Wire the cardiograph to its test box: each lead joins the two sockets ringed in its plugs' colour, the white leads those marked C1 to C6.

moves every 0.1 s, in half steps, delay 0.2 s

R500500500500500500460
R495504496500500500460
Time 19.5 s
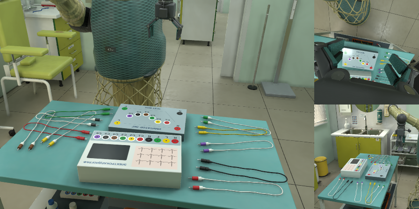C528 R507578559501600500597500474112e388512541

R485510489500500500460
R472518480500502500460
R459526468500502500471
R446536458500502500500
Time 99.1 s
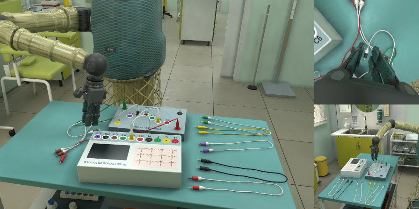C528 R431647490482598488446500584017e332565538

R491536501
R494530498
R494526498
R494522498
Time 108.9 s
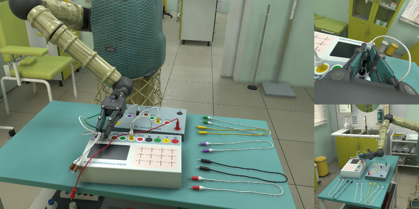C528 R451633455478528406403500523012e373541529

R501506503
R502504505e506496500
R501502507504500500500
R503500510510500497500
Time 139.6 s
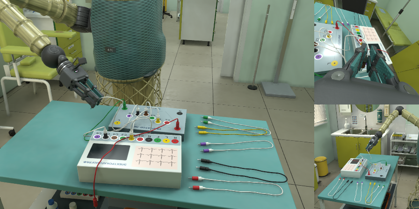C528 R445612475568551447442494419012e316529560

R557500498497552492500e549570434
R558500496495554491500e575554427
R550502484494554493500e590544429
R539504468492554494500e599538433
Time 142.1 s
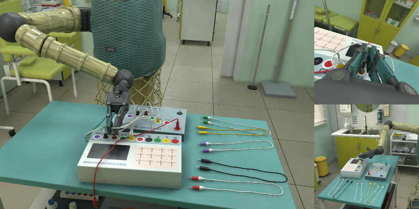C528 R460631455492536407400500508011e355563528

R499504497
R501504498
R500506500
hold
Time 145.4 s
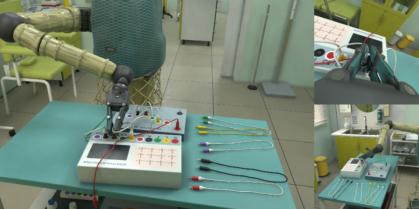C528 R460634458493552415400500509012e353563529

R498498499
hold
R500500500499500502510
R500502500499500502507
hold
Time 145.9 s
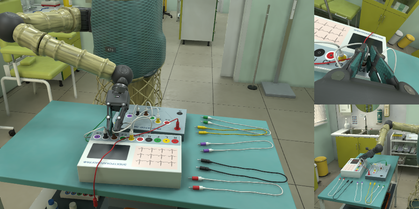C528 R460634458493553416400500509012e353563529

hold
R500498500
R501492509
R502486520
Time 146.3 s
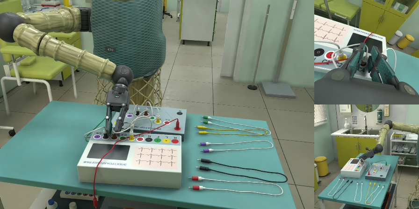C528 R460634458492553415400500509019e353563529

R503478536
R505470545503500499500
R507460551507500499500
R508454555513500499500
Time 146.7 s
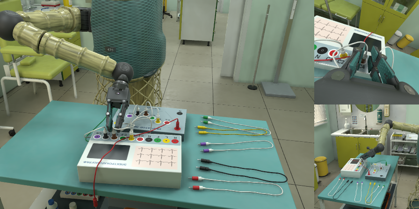C528 R460630465493553416400500509019e352560530

R508444564522498498500
R506442574530498500513
R497458585533500498500
R492480598533500498500
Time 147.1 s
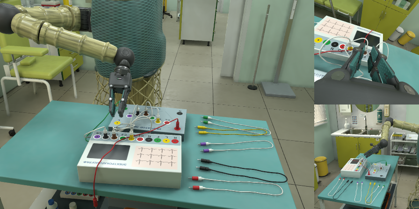C528 R462620476494563422400500508019e349551533

R485494604533498498500
R480500606533498498500
R480504606533498498500
R481506605535500499500
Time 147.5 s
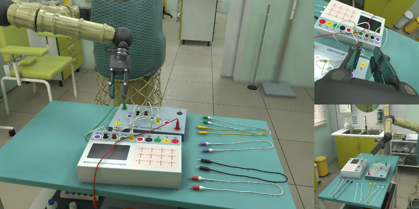C528 R460615497496579439400500506032e343548536

R481512605535500499500
R482518603536500497500
R484538597538498498500e476540501
R487558585539498499500e480558496
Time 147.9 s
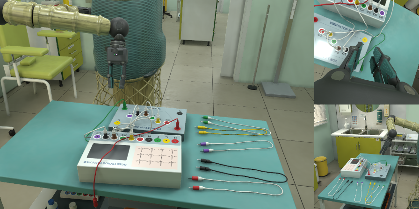C528 R455618523498593463400500506032e337550538

R489576563537498500500e485566494
R494582547533498498500e490574494
R497574533529500499500
R497562523522500500500
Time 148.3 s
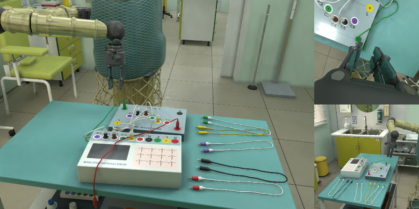C528 R453630536499599485400500504032e334563537

R498542514513500499500
R500526511509500499500
R500512504
hold
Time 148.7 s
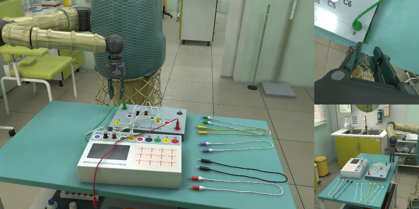C528 R452642541500600499400500504032e333571537

R500500500
hold
R501500503500500500483
R504506506500506500500
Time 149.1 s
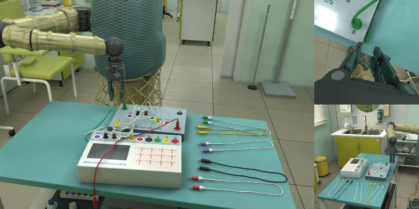C528 R452643541500600500400500504032e333572537

R507514514500512500500
R510524517500514500500e509520493
R508532516500514500500e511530494
R504540510
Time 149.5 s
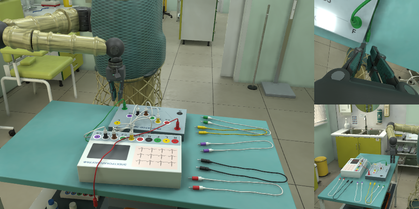C528 R453645543500600500400500509015e335574536

R501544503500504500500
R500536500
R500530500
R500522500
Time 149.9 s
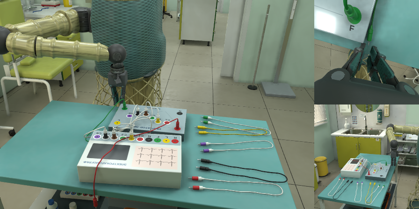C528 R454654545500600500401500515015e336579535

R502518501
R502510501
hold
R500504500500500500485
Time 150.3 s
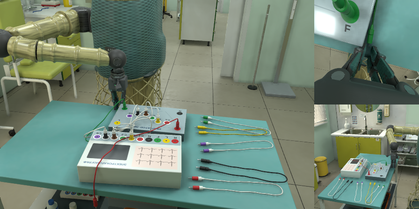C528 R454658545500600500401500515015e336581535

hold
hold
hold
hold
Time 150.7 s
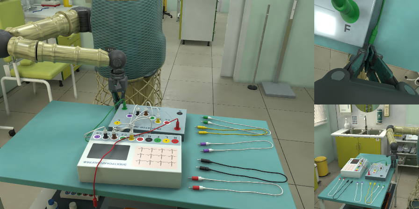C528 R454658545500600500401500515002e336581535

hold
R488500504
R477498504500498500500
R469496492500494500500
R467496476500488500500e464500520
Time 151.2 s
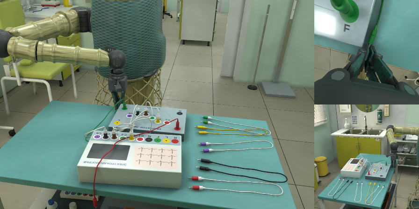C528 R452658545500600500401500515002e334581536

R467498458500486500500
R470500451500486500500
R474500448500490500500
R479498450499494502500
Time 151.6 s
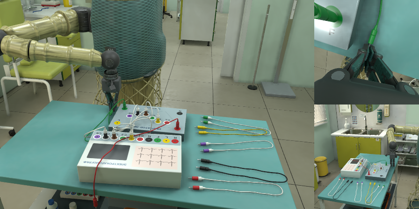C528 R445658538500600500400500505002e326580540

R483498452499496502500
R487500453
R491502464e495508502
R495504476e495508502
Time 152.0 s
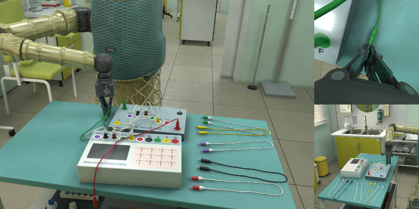C528 R440658527500600501400500502002e324578542

hold
R501500498
hold
hold
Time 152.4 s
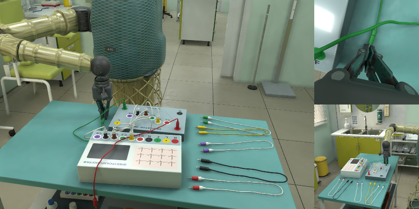C528 R440659524500600500400500502002e323579542

R499498487
R498498473
R497498464
R496500462
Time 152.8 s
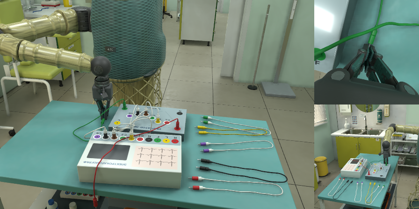C528 R439658522500600500400500502002e324579542

R495500465
R495502474498500499511
R499500487
hold
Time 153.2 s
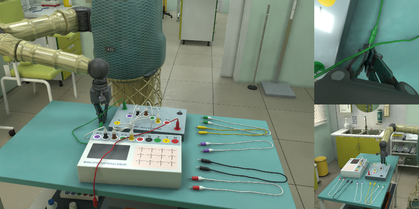C528 R438658514500600500400500502004e324578542

R501502498
R502500501
R501494509
R501482520e494496504
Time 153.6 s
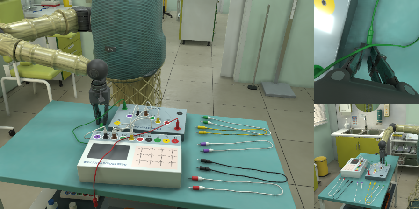C528 R438658513500600500400500501017e324578542

R500466526
R500454526500500500503
R500438515
R502430501502500501516
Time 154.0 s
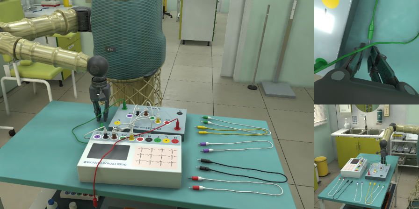C528 R438652518500600499400500502018e322575543

R503442477e507472499
R504460454e509486495
R507480431e515496489
R509492415e524502484
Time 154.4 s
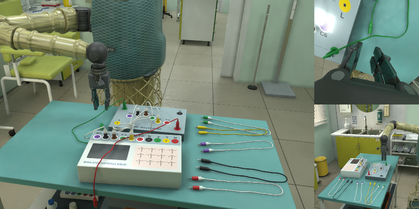C528 R439640516500600500400500502033e323568543

R506510422
R502522438
R500524459
R499520476
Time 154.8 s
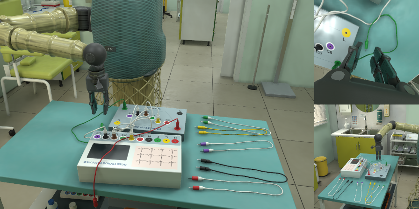C528 R440640499500600501400500502033e328570539

R500512489
hold
hold
hold
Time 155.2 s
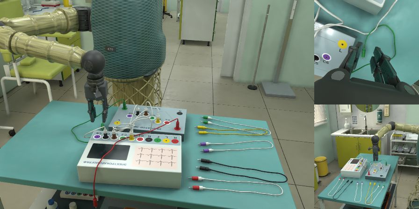C528 R440643495500600500400500502033e329571539

hold
R501508503500500500488
R502520505
R504532506500498500500
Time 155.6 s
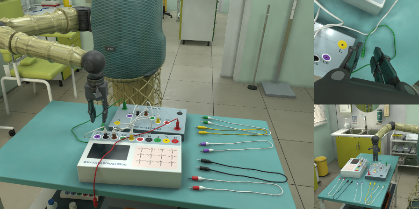C528 R440644495500600500400500502032e329571539

R507538505
R505536504500498500500
R503530503e500522496
R501528503e499522497
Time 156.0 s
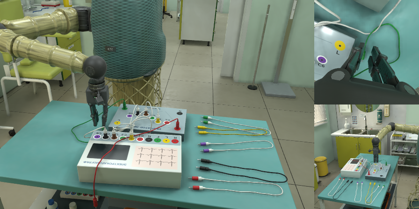C528 R441651496500600500400500501021e330575538

R500526500e502516496
R501522498e501512498
R502520501
R500510500
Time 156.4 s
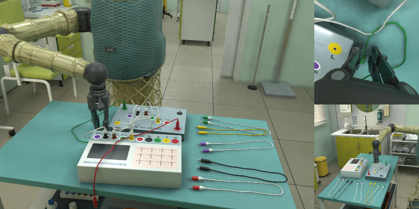C528 R441657496500600501400500500021e330579538

hold
R500504500500500500490
R500504500500500500490
R500504500500500500490
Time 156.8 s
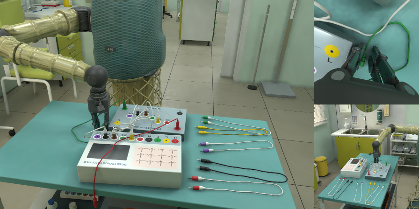C528 R441658496500600500400500500021e330580538

R500502500500500500494
R500502500500500500494
R502502501500500500494
hold
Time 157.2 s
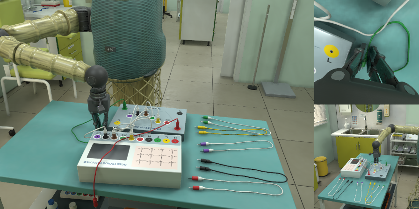C528 R441658496500600500400500500012e330580538

hold
R500492496
R498480488
R499464476497500501500
R500452468494502500500
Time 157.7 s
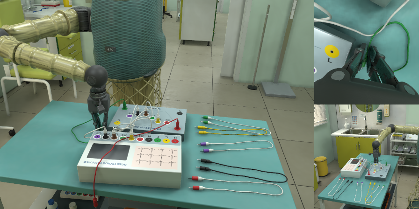C528 R440657495500600500400500500012e330579538

R504440465489504500500
R510434470485506500500e507460499
R520418478476508501500e512450498
R532410485469510502500e516440498
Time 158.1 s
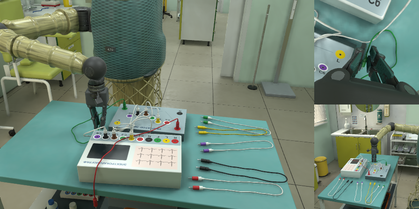C528 R441644488500600493400500503012e332571538

R545410486464510503500e533434492
R559420483462510504500e551434486
R576438477461512506500e574444477
R590458476462512504500e592458471
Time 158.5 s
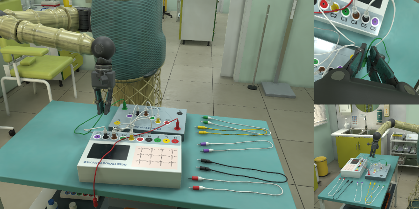C528 R451625484496595468401500510012e338557536

R598474473464510505500e606470468
R598482471465510507500
R598488467465510507500
R594488461465510507500
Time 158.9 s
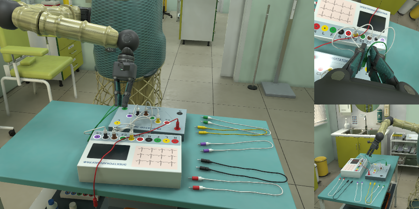C528 R471618478489582444402500519012e361550529

R585490446464510509500
R576490432462510508500
R563494426467510508500
R549496427470508509500
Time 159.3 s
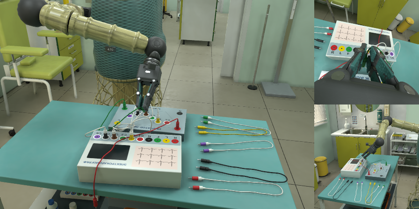C528 R489616467479564426404500527012e387546526

R537506437475506507500
R526520452481504505500
R515538469488502504500
R507548483492500503500
